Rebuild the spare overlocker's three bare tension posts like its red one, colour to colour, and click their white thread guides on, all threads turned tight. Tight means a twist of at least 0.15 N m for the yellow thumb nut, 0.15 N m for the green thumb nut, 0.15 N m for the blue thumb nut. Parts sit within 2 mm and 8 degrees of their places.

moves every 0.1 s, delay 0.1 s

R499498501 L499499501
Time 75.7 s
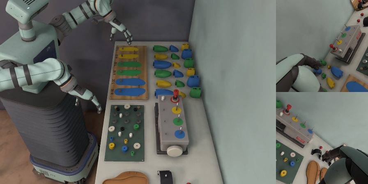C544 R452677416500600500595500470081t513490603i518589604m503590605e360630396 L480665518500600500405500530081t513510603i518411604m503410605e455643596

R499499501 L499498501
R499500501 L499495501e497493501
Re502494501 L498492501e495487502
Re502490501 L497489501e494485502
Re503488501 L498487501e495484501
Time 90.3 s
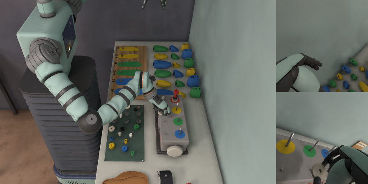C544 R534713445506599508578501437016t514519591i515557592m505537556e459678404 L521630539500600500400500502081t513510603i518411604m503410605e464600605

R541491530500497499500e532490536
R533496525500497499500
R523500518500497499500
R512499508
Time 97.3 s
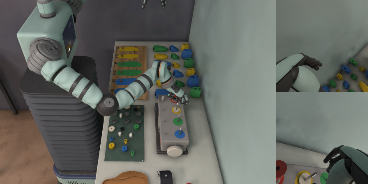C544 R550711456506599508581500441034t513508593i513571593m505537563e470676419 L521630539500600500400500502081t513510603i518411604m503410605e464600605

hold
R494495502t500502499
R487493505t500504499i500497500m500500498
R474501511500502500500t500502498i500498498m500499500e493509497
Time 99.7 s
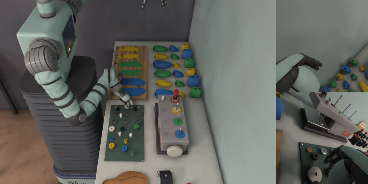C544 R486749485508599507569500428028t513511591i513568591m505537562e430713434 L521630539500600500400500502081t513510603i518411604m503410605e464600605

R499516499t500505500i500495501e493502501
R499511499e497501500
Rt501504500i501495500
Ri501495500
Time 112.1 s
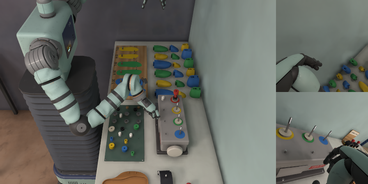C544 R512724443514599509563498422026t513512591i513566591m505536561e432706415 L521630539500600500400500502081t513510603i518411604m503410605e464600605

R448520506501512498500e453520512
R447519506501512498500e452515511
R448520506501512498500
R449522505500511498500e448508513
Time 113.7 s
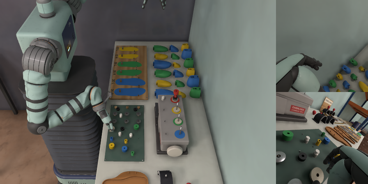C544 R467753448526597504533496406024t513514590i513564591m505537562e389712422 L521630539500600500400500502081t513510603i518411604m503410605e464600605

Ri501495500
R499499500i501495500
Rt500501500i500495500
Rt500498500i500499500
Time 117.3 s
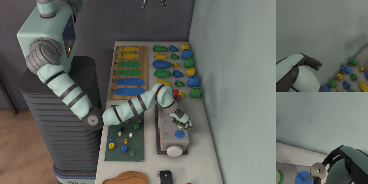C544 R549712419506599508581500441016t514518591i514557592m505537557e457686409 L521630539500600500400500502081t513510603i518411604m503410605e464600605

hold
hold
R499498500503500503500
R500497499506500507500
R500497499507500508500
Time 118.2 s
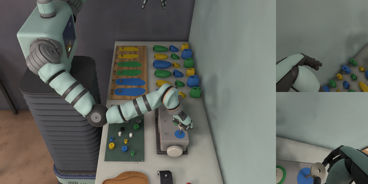C544 R549712419494598519580516442016t514518591i514557592m505537557e461682411 L521630539500600500400500502081t513510603i518411604m503410605e464600605

hold
hold
R499497500
hold
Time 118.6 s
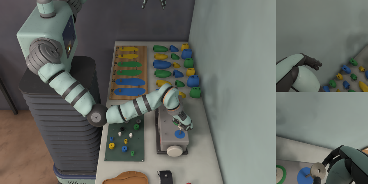C544 R549712418494598519580516442016t514518591i514557592m505537557e461682411 L521630539500600500400500502081t513510603i518411604m503410605e464600605

hold
hold
R498502501
R498505501
R499505500
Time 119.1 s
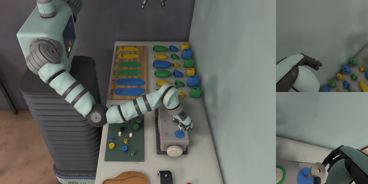C544 R549713419494598519580516442016t514518591i514557592m505537557e461683411 L521630539500600500400500502081t513510603i518411604m503410605e464600605

R499504500
R499504500
R499505500
R499510500e499500499
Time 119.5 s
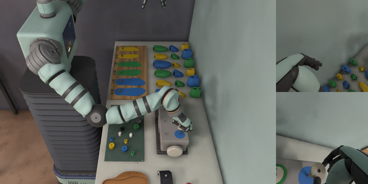C544 R549715418494598519580516442016t514518591i514557592m505537557e461683411 L521630539500600500400500502081t513510603i518411604m503410605e464600605

R498515500
R498518500
R498520500
R500523499
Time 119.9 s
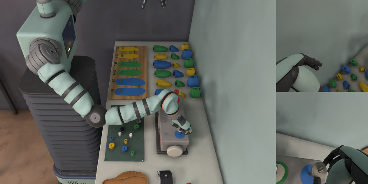C544 R548721419494598519580516442014t514519589i515555591m505537557e459685411 L520630539500600500400500502081t513510603i518411604m503410605e464600605

R502517500t500502500i500499500
R501511503t500502500i500498500
Rt500502500
Rt500502500i500497500m500500499
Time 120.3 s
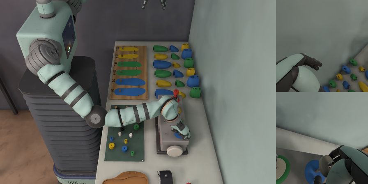C544 R550728418494598519580517442011t514521590i515553591m505537557e459686412 L521630538500600500400500502081t513510603i518411604m503410605e464600605

Rt500503500
hold
Rt500503500i500498500
Ri500497499
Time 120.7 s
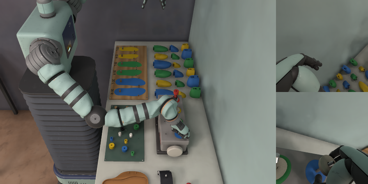C544 R549728418494598519580516442007t514524590i515551591m505537556e459686412 L520630539500600500400500502081t513510603i518411604m503410605e464600605

Rt500502499
Rt500502499i500497499
Rt500502500i500498500
hold
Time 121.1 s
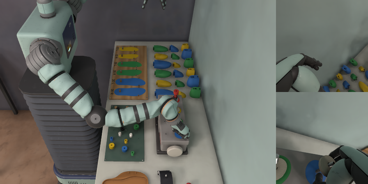C544 R549728418494598519580516442003t514526589i516548590m505537556e459686412 L521630538500600500400500502081t513510603i518411604m503410605e464600605

Rt500502500i500498500
hold
Rt500502500i500498500
Ri500498500
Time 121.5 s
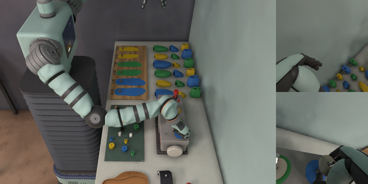C544 R549728418494598519580516442001t514528589i516546590m505537556e459686412 L521630539500600500400500502081t513510603i518411604m503410605e464600605

R499497502498500497500t500498501i499503501m500500501
R499495503495500494500t499488504i498514503m500500502
R499494504493500492500t498481503i497523503m500498504
R499494505492500492500t499483502i498521501m500498504
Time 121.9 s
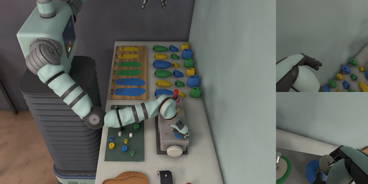C544 R549727418500599515581509442010t514523592i515553593m505537557e456688411 L521630538500600500400500502081t513510603i518411604m503410605e464600605

R499495505495500495500t499488500m501499504
R500497504498500498500m501500503
Rm501501503
Rm500501503
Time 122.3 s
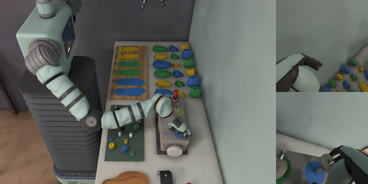C544 R549726418506599509581501441033t513508593i513570593m505536562e455689410 L520630538500600500400500502081t513510603i518411604m503410605e464600605

Rm500501503
Rm500501502
R501497504
Rm501501500
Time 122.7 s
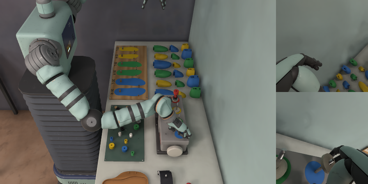C544 R549726418506599510581500441034t513507593i513571593m505537564e455689410 L521630538500600500400500502081t513510603i518411604m503410605e464600605

hold
Rm501500499
hold
Rm500500499
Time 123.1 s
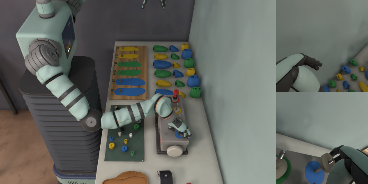C544 R549726418507599510581500441034t513507593i513571593m505537564e455689410 L520630538500600500400500502081t513510603i518411604m503410605e464600605

Rm500500499
hold
hold
R501489505
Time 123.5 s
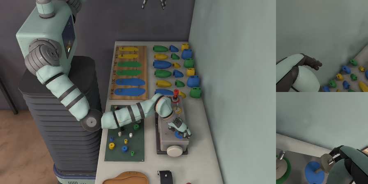C544 R549726418507599510581500441034t513507593i513571593m505537562e455689410 L521630538500600500400500502081t513510603i518411604m503410605e464600605

R502480505498500501500
R502474506
R502471507498499501500
R502473506m500499500
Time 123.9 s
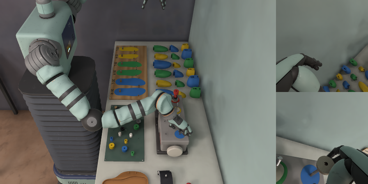C544 R550718419506599509581500441034t513507593i513571593m505537562e457687411 L521630538500600500400500502081t513510603i518411604m503410605e464600605

R500478503
R499486500
hold
hold
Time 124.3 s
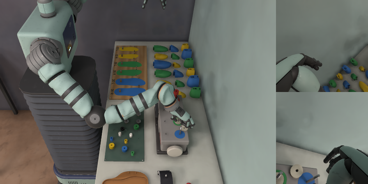C544 R550711421505600507581500442033t513507593i513571593m505536562e459685411 L521630539500600500400500502081t513510603i518411604m503410605e464600605

hold
R504498507500491500500t500503498i500498498
R510498514500481500500t500503499i500498500
R512502515500476500500t500504499i500497500m500500498
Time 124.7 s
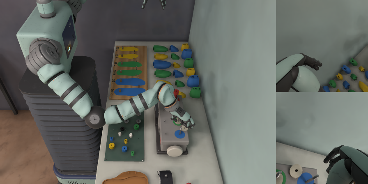C544 R552711422504600508586500450031t513509592i513569592m505536562e460684410 L521630539500600500400500502081t513510603i518411604m503410605e464600605

R510508513501474500500t500500499i499500500m500501500
R506515508501476499500t500502500i500498499m500500499
R502519503501481499500i500498499m500500498
R499521500501490500500t500502500i500497499 L498498500
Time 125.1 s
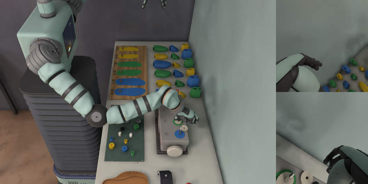C544 R556717427501600509599500484029t513511591i513568592m505536561e460682410 L521630539500600500400500502081t513510603i518411604m503410605e464600605

R498521500500497500500t500499500i500499500m500500501
R498512501t500499499i500501500
R499503501
Rm500500501
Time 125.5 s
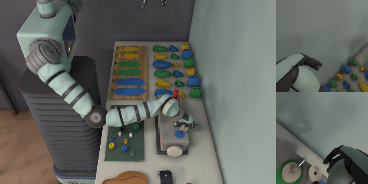C544 R556724427501600510599501490028t513511591i513566591m505536562e460684411 L521630539500600500400500502081t513510603i518411604m503410605e464600605

hold
R498499500
R498505501
R499510502
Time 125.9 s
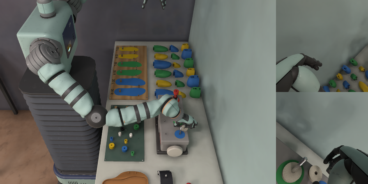C544 R556725427501600510599500489028t513511591i513567591m505536562e460684411 L521630539500600500400500502081t513510603i518411604m503410605e464600605

R499508502
R499504501
R499501500
hold
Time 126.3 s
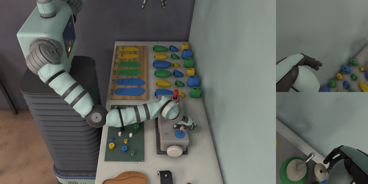C544 R556728427501600510599500489028t513511590i513567591m505536562e460685412 L521630539500600500400500502081t513510603i518411604m503410605e464600605

hold
Rt501505500i501495500
hold
Ri501495500
Rt500503500i500495500
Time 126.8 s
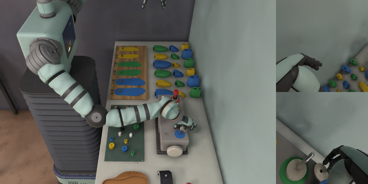C544 R556728427501600510599500489022t514515591i514563591m505536562e460685412 L521630539500600500400500502081t513510603i518411604m503410605e464600605

Rt500502500i500495500
Rt500502500i500495500
Rt500498500i500499500
Rt500500499i500498499m500500499
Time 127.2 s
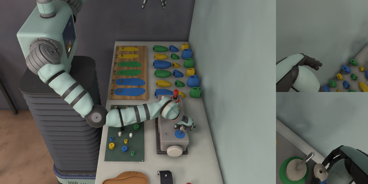C544 R556728427501600510599500489019t513516591i514559592m505536562e460685412 L521630539500600500400500502081t513510603i518411604m503410605e464600605

Rt500501500m500500497
Rt500504499i500497499
Rm500500497
Ri500496499m500500497
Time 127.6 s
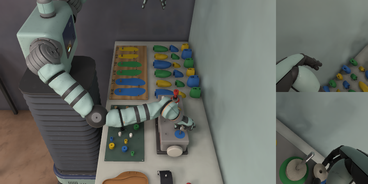C544 R556729427501600510599500489017t514517590i514558591m505536559e460685412 L521630539500600500400500502081t513510603i518411604m503410605e464600605

hold
Ri501496499m500500498
Rm500501498
hold
R499493500
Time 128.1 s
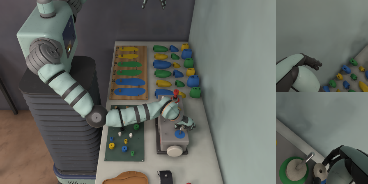C544 R556729427501600510599500489018t514518590i514558591m505537556e460685412 L521630539500600500400500502081t513510603i518411604m503410605e464600605

R499485501
R499477501
R499473500
R498471500
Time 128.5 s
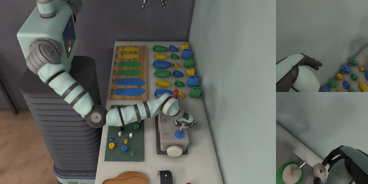C544 R556720427501600509599500489018t514518590i515558591m505537555e460683410 L521630539500600500400500502081t513510603i518411604m503410605e464600605

R496471499
R493475493
R488484486e492495484
R486494483
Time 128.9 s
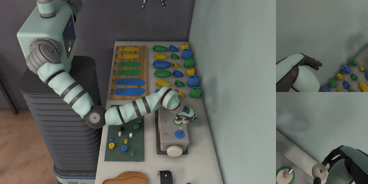C544 R553710424501600509599500489018t514518590i515558591m505537555e459680405 L521630539500600500400500502081t513510603i518411604m503410605e464600605

R487502485
R491504490
R496502496
hold
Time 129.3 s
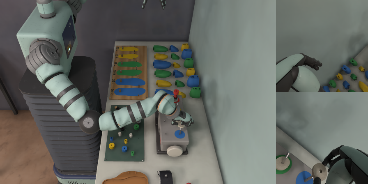C544 R550712419501600510599500489018t514518590i515558591m505537555e455681401 L521630538500600500400500502081t513510603i518411604m503410605e464600605

hold
hold
hold
R499499500
R499501499
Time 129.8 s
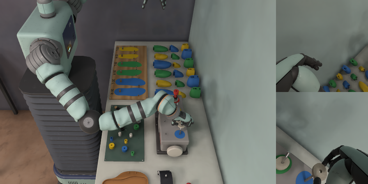C544 R550712420501600510599500489018t514518590i515558591m505537555e455681402 L521630539500600500400500502081t513510603i518411604m503410605e464600605

R499502500
R499503501
hold
R499499500
